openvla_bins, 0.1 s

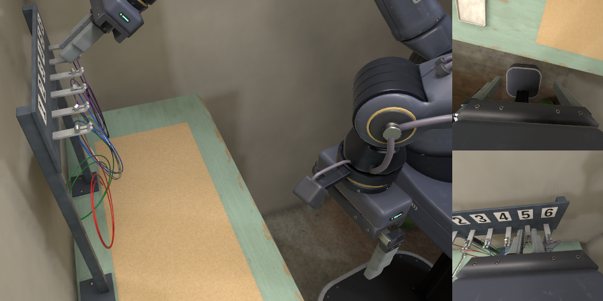R -239 -155 605, -76 61 22, -32 -66 68, 17. L 159 113 540, 1 72 69, -46 -61 64, 110. Camera 671, 0 -72 -69

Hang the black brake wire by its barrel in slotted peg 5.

135 122 126 128 129 127 90 128 128 128 128 128 128 255
